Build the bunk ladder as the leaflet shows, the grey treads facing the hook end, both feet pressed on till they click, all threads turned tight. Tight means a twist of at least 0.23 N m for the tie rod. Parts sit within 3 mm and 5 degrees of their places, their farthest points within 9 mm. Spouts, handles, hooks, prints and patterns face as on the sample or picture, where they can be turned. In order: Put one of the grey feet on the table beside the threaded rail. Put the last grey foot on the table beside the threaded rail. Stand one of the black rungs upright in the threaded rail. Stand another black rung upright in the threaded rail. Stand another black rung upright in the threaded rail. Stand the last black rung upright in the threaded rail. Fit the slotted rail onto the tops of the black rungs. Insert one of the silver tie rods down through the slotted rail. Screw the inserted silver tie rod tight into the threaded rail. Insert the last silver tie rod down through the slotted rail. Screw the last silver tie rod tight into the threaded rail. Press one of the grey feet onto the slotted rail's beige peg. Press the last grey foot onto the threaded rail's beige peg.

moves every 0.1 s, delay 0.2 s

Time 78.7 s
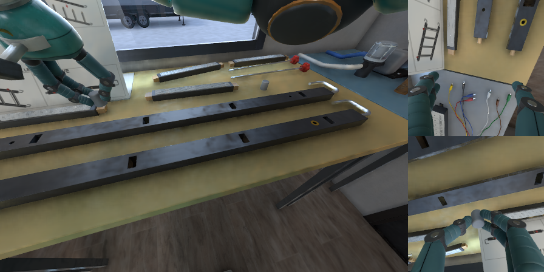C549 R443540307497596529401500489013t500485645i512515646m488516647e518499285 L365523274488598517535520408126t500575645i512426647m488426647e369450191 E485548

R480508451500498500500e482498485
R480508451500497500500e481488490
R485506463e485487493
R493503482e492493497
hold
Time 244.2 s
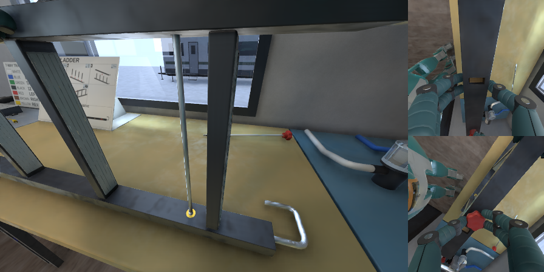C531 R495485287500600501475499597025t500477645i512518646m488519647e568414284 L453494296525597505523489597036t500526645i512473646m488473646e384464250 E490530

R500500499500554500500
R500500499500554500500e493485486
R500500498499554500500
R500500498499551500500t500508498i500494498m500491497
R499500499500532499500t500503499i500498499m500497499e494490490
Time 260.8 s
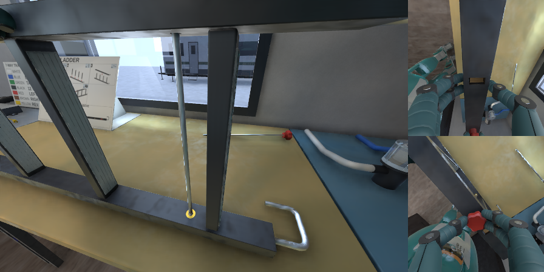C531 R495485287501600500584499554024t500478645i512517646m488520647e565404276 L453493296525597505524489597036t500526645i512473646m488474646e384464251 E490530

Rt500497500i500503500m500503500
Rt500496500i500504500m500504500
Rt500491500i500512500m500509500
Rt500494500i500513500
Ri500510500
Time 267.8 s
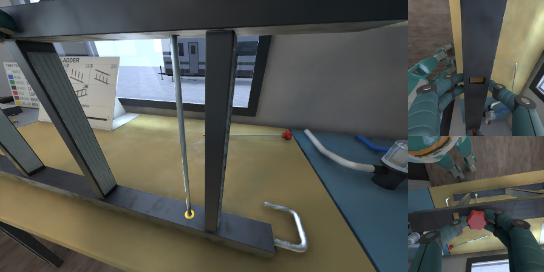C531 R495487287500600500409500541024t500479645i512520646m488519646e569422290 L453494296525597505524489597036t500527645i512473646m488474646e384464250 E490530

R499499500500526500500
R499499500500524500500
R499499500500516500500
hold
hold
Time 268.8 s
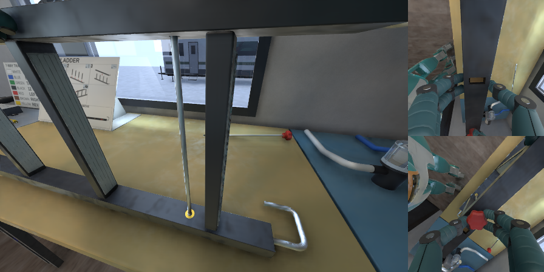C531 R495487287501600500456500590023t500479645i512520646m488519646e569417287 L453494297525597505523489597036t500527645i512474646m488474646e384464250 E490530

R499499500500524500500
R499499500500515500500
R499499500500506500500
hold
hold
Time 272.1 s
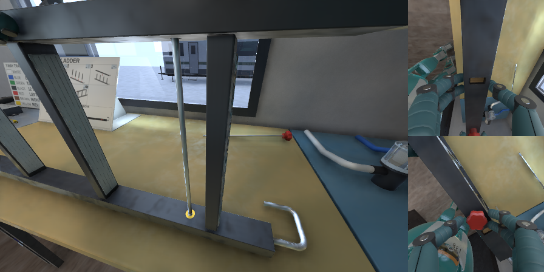C531 R495487287501600501570499571045t500468645i512530646m488530646e566408278 L453494296525597505523489597036t500527645i512474646m488474646e384465250 E490530

R500483499 L500498500
R501475500
R501474500
R500480500 Lt500483495i500515496m500514496
R500490500 Lt500499500i500501500m500501500
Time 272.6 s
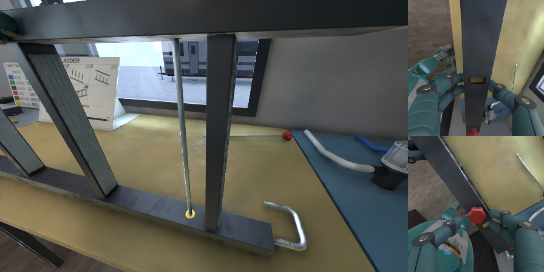C531 R495479287500600501570499571046t500468645i512531646m488531646e567406276 L453494297525597505523489597036t500527645i512474646m488474646e384465250 E490530

Lt500501500i500499500m500499500
Lt500502500i500497500m500497500
Lt500503500i500497500m500497500
L500500501t500508500i500492500m500492500
hold
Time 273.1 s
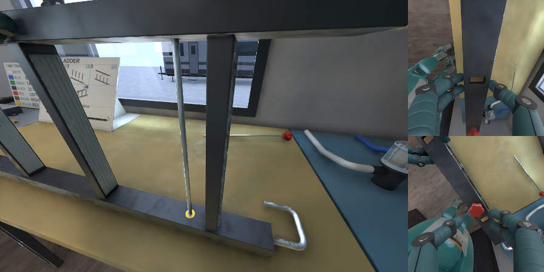C531 R495475287501600501570499571046t500468645i512531646m488531646e567405276 L453494297525597505523489597041t500530646i512471646m488471646e384464250 E490530

Li500495500
hold
L500500499
hold
hold
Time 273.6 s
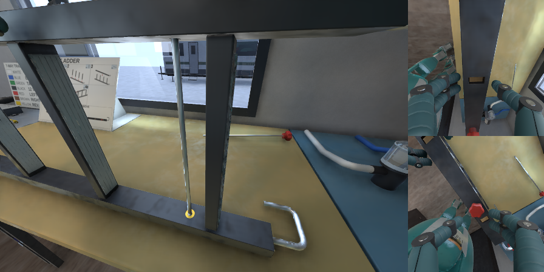C531 R495475287501600500570499571046t500468645i512531646m488531646e567405276 L453494297525597505523489597055t500537646i512465646m488464646e384465250 E490530

hold
R509498506500492500500t500498500i500502500m500502500 L500491500
R518497512501484501500 L500483500
R522497515501482501500 L501479500
R523497515501482501500e523507501 L501480500
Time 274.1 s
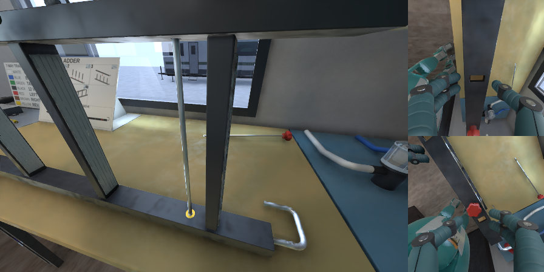C531 R499475290500600501562499579048t500467645i512532646m488532646e572407277 L453490297525597505523489597056t500537646i512465646m488464646e385463251 E490530

R521496515501481501500 L500480500
R521496515502481501500 L499480499
R521494514502482501500 L500477499e504485501
R522497514502482500500 L501482500e503483499
R522497515502482500500 L500489500e502488498
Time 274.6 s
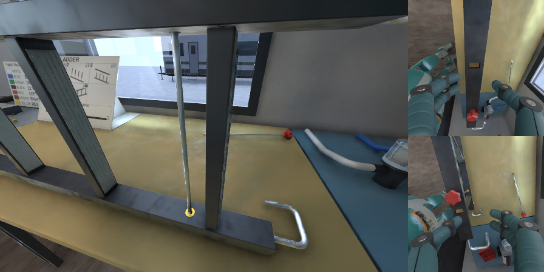C531 R509472297497600503534498594049t500466645i512532646m488532646e582410278 L453479297525597505523489597056t500537646i512465646m488464646e386458253 E490530

R521497515501482500500
R520497515501482500500 L500500500
R521498515502482500500
R522497514502481500500
R521497514502481500500
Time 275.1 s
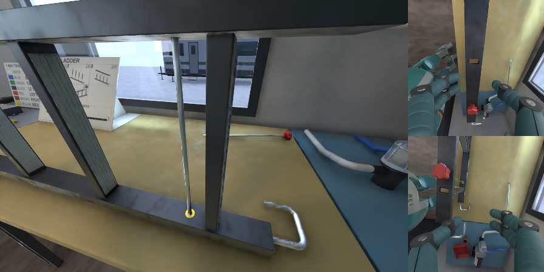C531 R522471306496600504497496600049t500466645i512532646m488532646e594416278 L453476297525597505523489597056t500537646i512465646m488464646e387454252 E490530

R521498515502482500500
R521499515502482500500
R521500515502482500500
R521501515502482500500
R520501515503482500500e512506496
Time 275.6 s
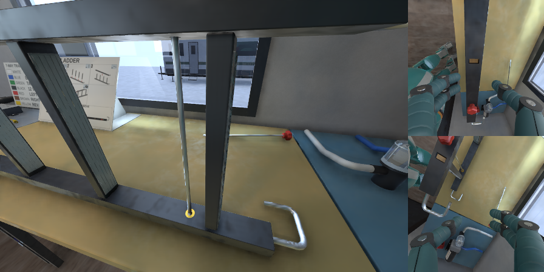C531 R533470314494600506463492593049t500466645i512532646m488532646e603422277 L453476297525597505523489597056t500537646i512465646m488464646e387454252 E490530

R519502515503482500500e511506496
R519505515502481500500e510507497
R519507515502481500500
R519508515503482500500
R518510514503482499500
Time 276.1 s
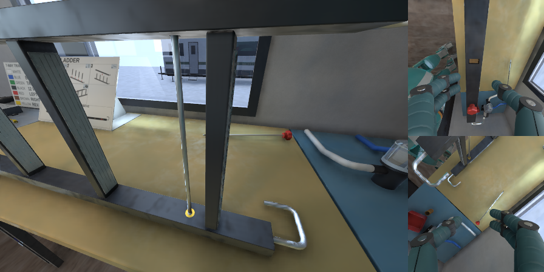C531 R544472323491599507434489574049t500466645i512532646m488532646e609426275 L453476297525597505523489597056t500537646i512465646m488464646e387454252 E490530

R516511514503482499500
R516513514503482500500
R516516514503482500500
R515517514503482499500
R513518513503482499500
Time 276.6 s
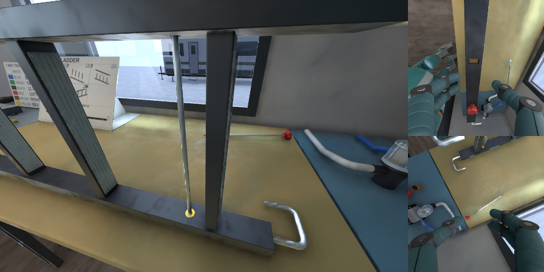C531 R553479331489599509413486547049t500466645i512532646m488532646e613432275 L453476297525597505523489597056t500537646i512465646m488464646e387454252 E490530

R512520513504482499500
R511522513504482500500
R510523512503481500500e503507501
R510524511503482499500
R509524511504482499500
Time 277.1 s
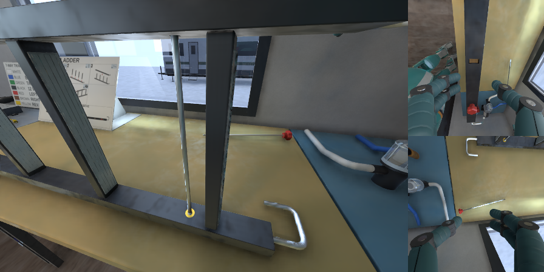C531 R559490338486599510402485513049t500466645i512532646m488532646e616437276 L453476297525597505523489597056t500537646i512465646m488464646e387454252 E490530

R508524511504482499500
R508524510504482499500
R508524510504482499500
R507524510504482499500
R506523509504482499500
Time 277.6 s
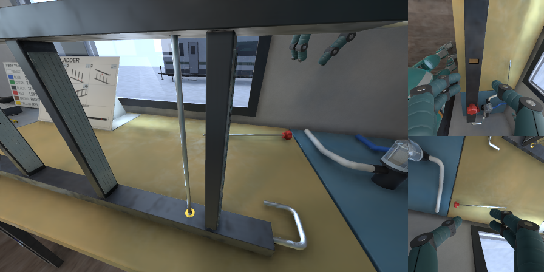C531 R564503344484598511403487479049t500466645i512532646m488532646e617443277 L453476297525597505523489597056t500537646i512465646m488464646e387454252 E490530

R506523509504482499500
R507523509504482499500
R507523509504482498500e499508504
R507523510505483498500e499507503
R506524510505483499500
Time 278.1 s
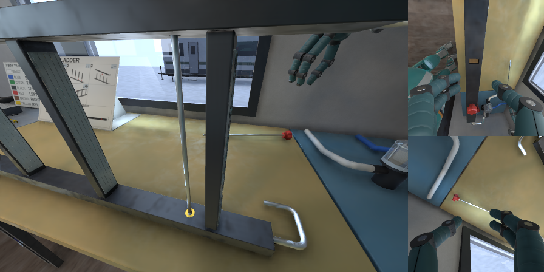C531 R567515348482598512414491449049t500466645i512532646m488532646e618447279 L453476297525597505523489597056t500537646i512465646m488464646e387454252 E490530

R507523509505482499500
R507524508504482498500
R507523509505482498500
R506523510505482499500
R506524509505483498500
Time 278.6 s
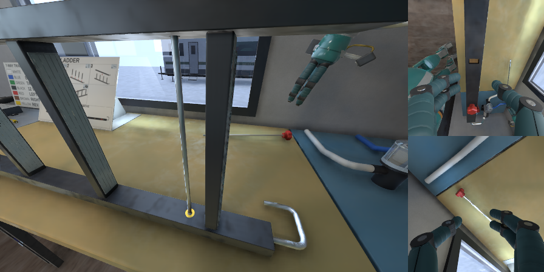C531 R571528353481597514436498423049t500466645i512532646m488532646e617453281 L453476297525597505523489597056t500537646i512465646m488464646e387454252 E490530

R507523509505483498500
R507523509505482498500
R507524509505482498500e495512506
R506524509505483498500
R506523509505483498500
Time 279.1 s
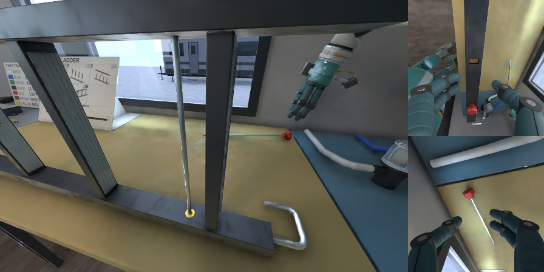C531 R575542359479596516468508405049t500466645i512532646m488532646e615462284 L453476297525597505523489597056t500537646i512465646m488464646e387454252 E490530

R507523509505482498500
R507522508505483498500
R504514505503490499500
hold
hold
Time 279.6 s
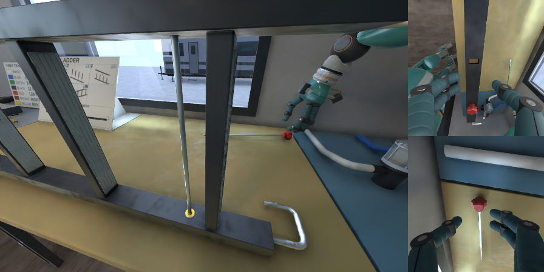C531 R578553363477596516497516401049t500466645i512532646m488532646e612471287 L453476297525597505523489597056t500537646i512465646m488464646e387454252 E490530

hold
hold
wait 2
L500501500
hold
hold
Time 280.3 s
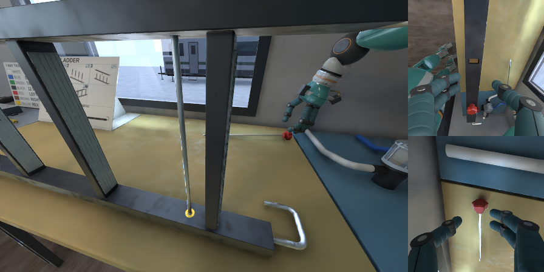C531 R578553363477596517497516401049t500466645i512532646m488532646e612471287 L453476297525597505523489597056t500537646i512465646m488464646e387454252 E490530

hold
R500511501501501500500
R501521501
R501522500500501501500
R500516501
R499514500
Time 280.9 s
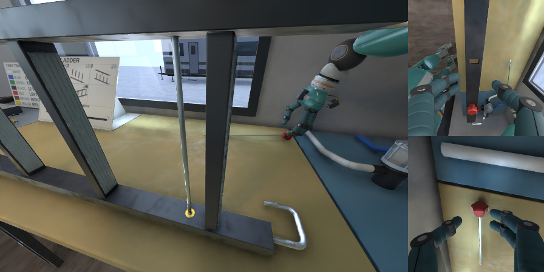C531 R578559363477596518496517402049t500466645i512532646m488532646e611475287 L453476297525597505523489597056t500537646i512465646m488464646e387454252 E490530

R500513499
R501508500
R501508500t500504500i500496501m500496500
hold
Rt500504501
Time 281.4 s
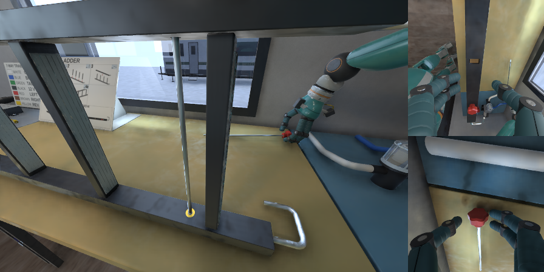C531 R578563364476595518495517402049t500466645i512532645m488532646e610478288 L453476297525597505523489597056t500537646i512465646m488464646e387454253 E490530

Rt500504501m500496501
Rt500505500i500497501m500496500
Rt500506500i500502502m500496501
Rt500506500m500495500
Rt500506500m500495500
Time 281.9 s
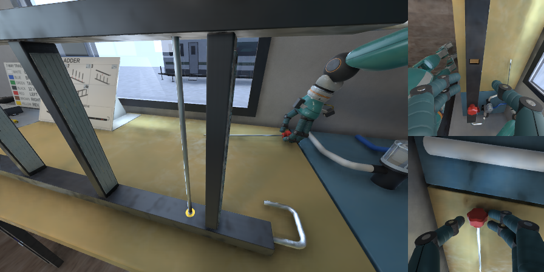C531 R578563363476596517495516401038t500473646i512529645m488527647e610478288 L453476297525597505523489597056t500537646i512465646m488464646e387454253 E490530

Rt500506500m500495500
Rt500506500m500495500
Rt500506500m500495500
Rt500507497i500496501m500494498
Rt500519491i500486498m500484494
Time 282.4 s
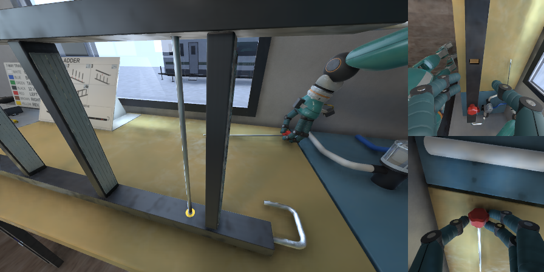C531 R578563364476596517495516401029t500480646i512530645m488522647e610478288 L453476297525597505523489597056t500537646i512465646m488464646e387454253 E490530

Rt500529483i500476494m500475489
Rt500529483i500475493m500474488
Rt500526485i500475493m500482492
hold
Ri500475493
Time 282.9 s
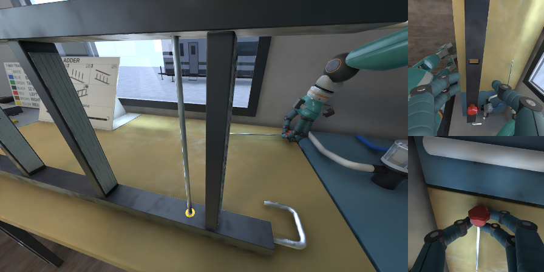C531 R578564364476596517495516401013t500489642i512526644m488513644e610478288 L453476297525597505523489597056t500537646i512465646m488464646e387454253 E490530

Rm500482493
R501504500e500497500
R501501500
R501500501t500513494i500487497m500491497
Rt500501500i500500499m500500499
R500500500t500499500i500501500m500502500
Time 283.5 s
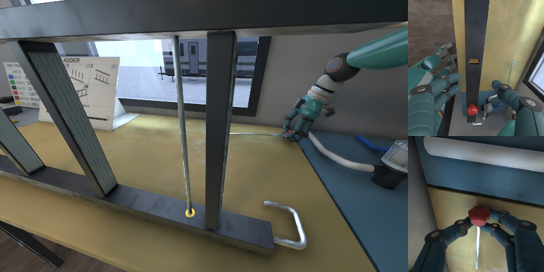C531 R578563363476596517495517402013t500489642i512526645m488513644e610476288 L453476297525597505523489597056t500537646i512465646m488464646e387454252 E490530

Rt500498500i500503500m500503500
Rt500497499i500503500m500504500
Rt500487501i500509501m500512501
Rt500482501i500514501m500515501
Rt500484502i500515501
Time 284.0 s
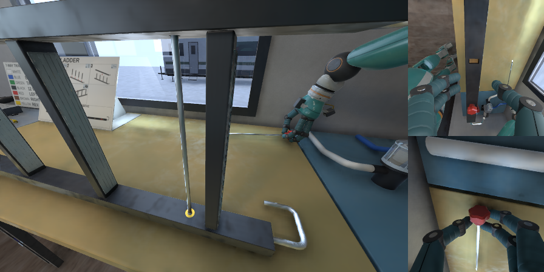C531 R578563363476595518495517402023t500484643i512530645m488518645e610476288 L453476297525597505523489597056t500537646i512465646m488464646e387454252 E490530

Ri500515501m500508501
Rt500496501i500513501m500504501
Rt500498501i500512502
Rm500502501
Ri500510501
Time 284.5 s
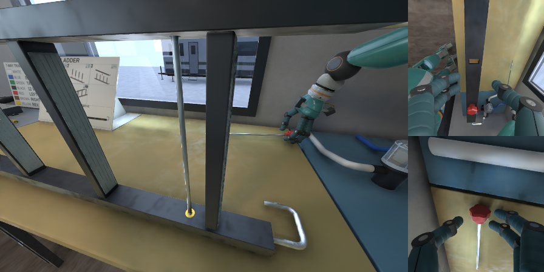C531 R578562364476595518495517402051t500468645i512541646m488531646e610476288 L453476297525597505523489597056t500537646i512465646m488464646e387454252 E490530

Ri500509501m500501500
hold
R500503498
R500500498
R503499499498502499500
R506500499496503499500i500505500
R507502499495504499500i500500499
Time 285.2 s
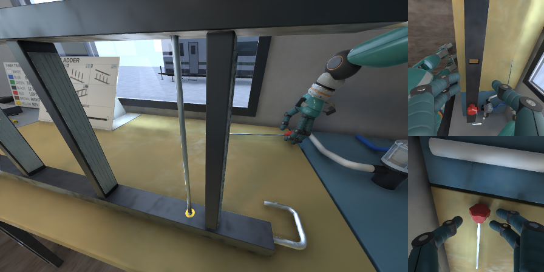C531 R578562363477596517495516401055t500467646i512547647m488532647e610475288 L453476297525597505523489597056t500537646i512465646m488464646e387454253 E490530

R507503499494504499500i500491500
R505502499495503499500i500488500
Ri500488500
Ri500490500
Ri500492500
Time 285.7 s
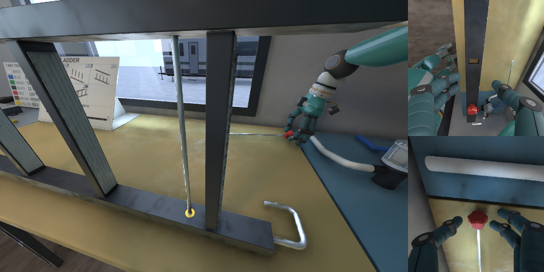C531 R581562363479597510489508401053t500467646i512542647m488532646e607477290 L453476297525597505523489597056t500537646i512465646m488464646e387454252 E490530

hold
hold
R499499500
Rt500505500i500494500m500495500
hold
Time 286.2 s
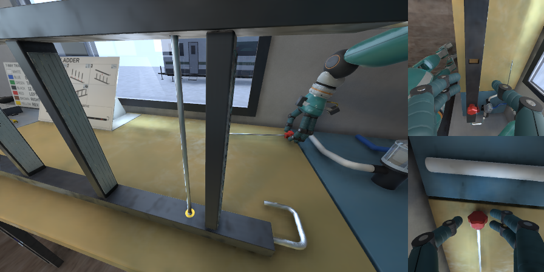C531 R581563363480597510489508401048t500467646i512533647m488532646e607477290 L453476297525597505523489597056t500537646i512465646m488464646e387454252 E490530

R500500500t500505500i500494500
Rt500505500i500494500m500495500
Rt500505500i500494500m500495500
Rt500505500i500494499m500495500
Rt500505500i500494499m500495500
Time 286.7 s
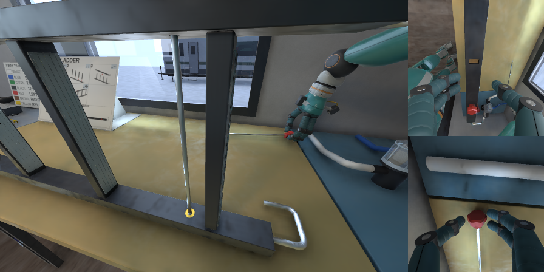C531 R581562363480597510489508401036t500473646i512526647m488526646e607476290 L453476297525597505523489597056t500537646i512465646m488464646e387454252 E490530

Rt500501500i500499499m500495500
Rm500495500
Rt500500499m500495500
Rm500495500
Rm500495500
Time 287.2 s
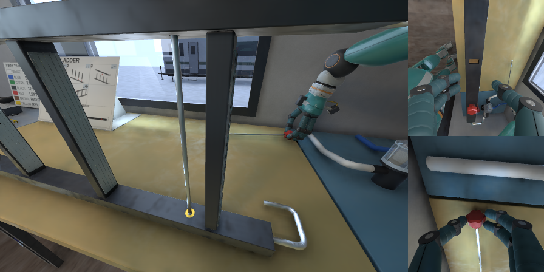C531 R581562363480597510489508401030t500475646i512524647m488519647e607476290 L453476297525597505523489597056t500537646i512465646m488464646e387454252 E490530

Rm500495500
Rm500495500
Rm500494500
Rt500507498i500495499m500495498
Rt500520492i500485495m500486493
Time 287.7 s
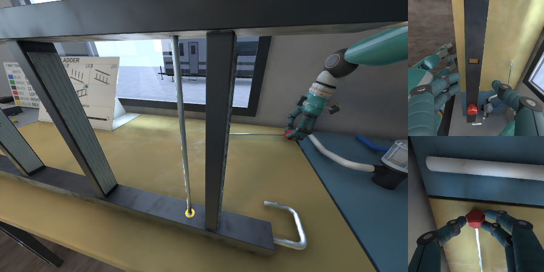C531 R581562363480597510489508401028t500474645i512524646m488515647e607476290 L453476297525597505523489597056t500537646i512465646m488464646e387454252 E490530

Rt500532485i500477491m500477488
Rt500531485i500477491m500476488
Rt500525490i500481494m500482492
Rt500522491i500482494m500483492
hold
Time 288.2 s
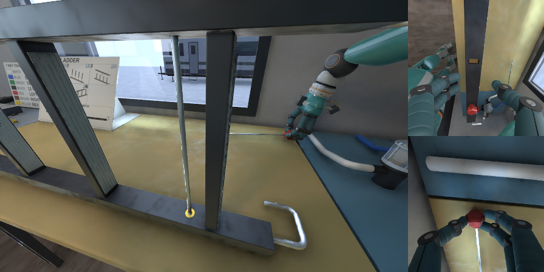C531 R581562363480597510489508401023t500478644i512522646m488513646e607476290 L453476297525597505523489597056t500537646i512465646m488464646e387454252 E490530

hold
R500493500
R500486500
R500482501
R501482500i500481493m500485493
R500482500t500523490i500479492m500484493
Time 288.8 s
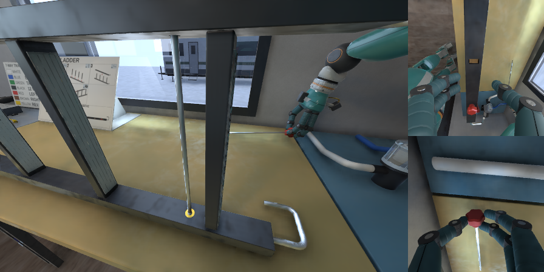C531 R581557363480597510489508401021t500478644i512522646m488511645e608474289 L453476297525597505523489597056t500537646i512465646m488464646e387454252 E490530

R500484500t500526488i500477491m500481492
R500490500t500529486i500474490m500479490
Rt500530485i500473489m500478489
Rt500531484i500472488m500477488
hold
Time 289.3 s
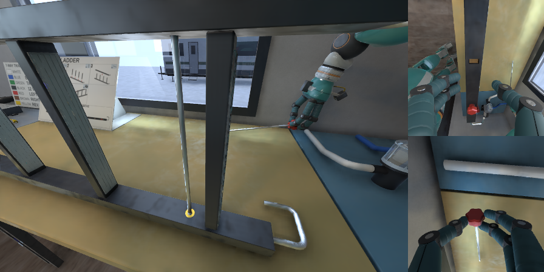C531 R581551363480597510489508401020t500479644i512522646m488511646e610470288 L453476297525597505523489597056t500537646i512465646m488464646e387454252 E490530

R500501500
R500508500
R500516500
R500520500e495509503
R501520500t500514493i500488496m500485493e495509503
R499517500t500512495m500485494e496509502
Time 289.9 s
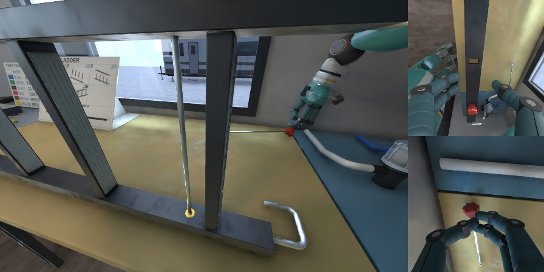C531 R581557363480597510489508401000t500499636i512503639m488500641e608473289 L453476297525597505523489597056t500537646i512465646m488464646e387454252 E490530

R500512499t500488509i500511507m500506506e497507501
Rt500489508i500513506m500505505e499502500
Rt500492507
Rt500498504
hold
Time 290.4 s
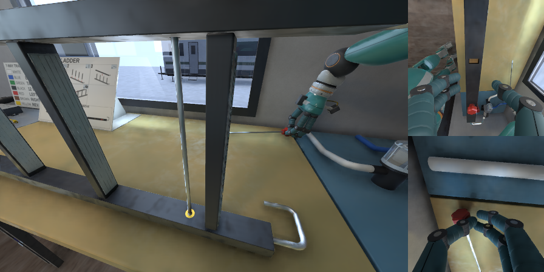C531 R581562363480597510489508401001t500490644i512513646m488503646e607476290 L453477297525597505523489597056t500537646i512465646m488464646e387454252 E490530

R500500500t500499500i500497500m500506500 L500500500
R500496500t500488500i500505501m500517501
R500490500t500479500i500513501m500524501
R500486501t500480500i500515500m500522500
R500487503501499499500
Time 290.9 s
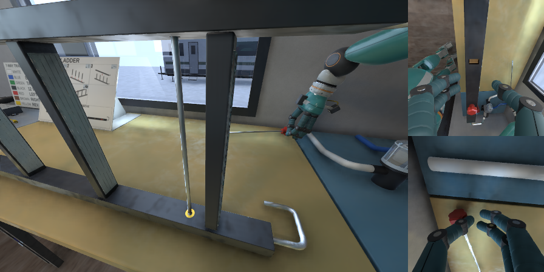C531 R581561363480597510489508401011t500486646i512516647m488512647e607476289 L453477297525597505523489597056t500537646i512465646m488464646e387454252 E490530

R501491505503498498500
R500496507504497498500t500498500
R500500508504497498500
R500500509504497498500
R501500509504497498500
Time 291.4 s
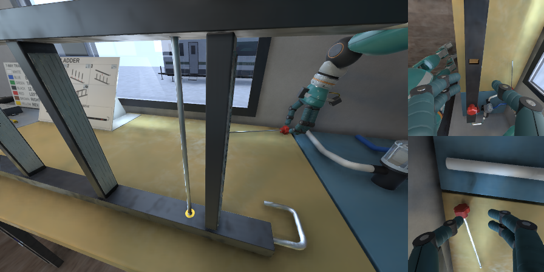C531 R581556366482597514493513401044t500469646i512530646m488530646e608473289 L453477297525597505523489597056t500537646i512465646m488464646e387454252 E490530

R501500509504497498500
R501501509504497498500
R500501509505497498500
R500503506503498498500
R500507502
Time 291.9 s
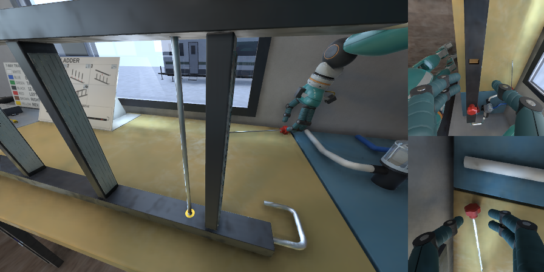C531 R582556371484597521500521402044t500469646i512530646m488530646e606474290 L453477297525597505523489597056t500537646i512465646m488464646e387454252 E490530

R500510500
R500510500
R500508499
R500508498499501500500
R499506495497502500500
